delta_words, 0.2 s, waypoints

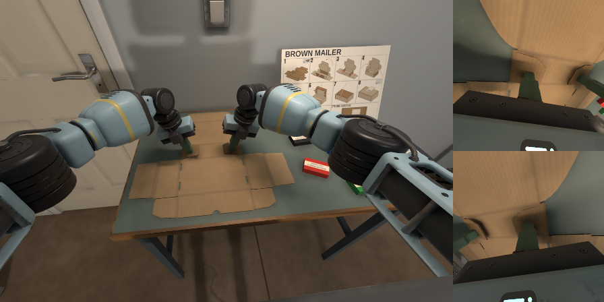R 21 484 476, -26 96 -2, 96 26 10, 0. L -132 480 456, 28 96 2, 95 -28 11, 0. Base. Head -6 47. Camera 504, 0 73 68, 100 0 0

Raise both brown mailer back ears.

R right 10 up 20 tipaway 0 open 1 L left 10 up 20 tipaway 0 open 1 B500499500
